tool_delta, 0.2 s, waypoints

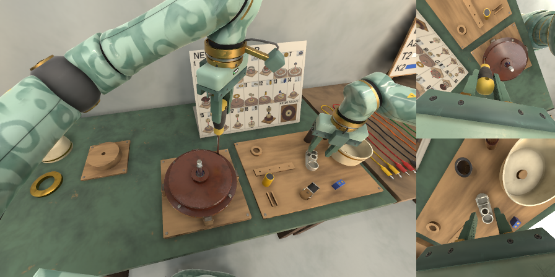R 351 432 313, 0 100 1, 92 0 -39, 39. L 30 261 297, 1 100 -2, -56 -1 -83, 31. Base. Head 6 50. Camera 495, 0 77 64, 100 0 0

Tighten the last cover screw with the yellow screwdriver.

R500500500 L500499497501500458491 B500500500 E500500
